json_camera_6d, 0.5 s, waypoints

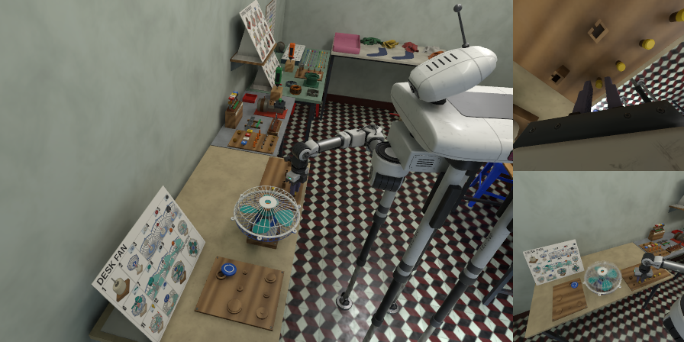R 178 93 1558, -6 79 61, 68 -41 60, 23. Base. Camera 1044, 5 -79 -61
{"arm": {"position": [0.178, 0.093, 1.558], "rotation": [-0.727, -0.452, 0.517, 0.684, -0.410, 0.603], "gripper": 0.023}, "base": [0.000, 0.000, 0.000]}

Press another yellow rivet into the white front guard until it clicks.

{"arm": {"position": [0.178, 0.093, 1.558], "rotation": [-0.727, -0.453, 0.516, 0.684, -0.410, 0.603], "gripper": 0.000}, "base": [0.000, 0.000, 0.000]}
